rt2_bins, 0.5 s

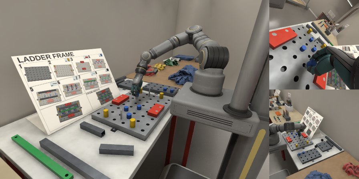R 401 81 59, 0 0 -100, 4 100 0, 17, tips 13 25 104, 20 54 105, 5 54 105. Base. Camera 35 748 388, 46 -81 -37, -86 -51 3

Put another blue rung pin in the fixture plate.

0 128 132 121 127 129 132 248 128 128 128 128 128 128 128 128 128 128 128 128
